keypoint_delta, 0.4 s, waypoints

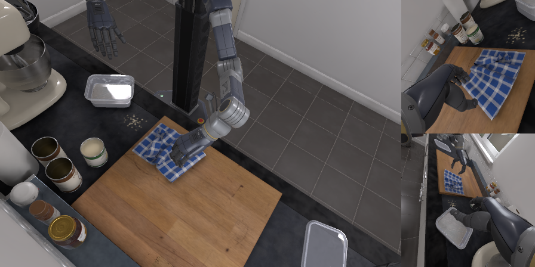R -249 622 759, 3 100 -9, 34 -10 -94, 51, tips 64 49 114, 24 117 118, 4 114 126, -14 97 122, -31 89 108. L 44 751 406, 0 100 0, 94 0 34, 52, tips 15 -13 124, 21 -81 126, 4 -80 125, -13 -81 122, -28 -83 109. Camera 1754, 10 83 54, 99 -12 0

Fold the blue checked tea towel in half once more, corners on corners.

R500500500507498480492502521t498550463i503524481m501537479r496546477l491532479 L500500500496500498504500501t500500500i500500500m500500500r500500500l500501501
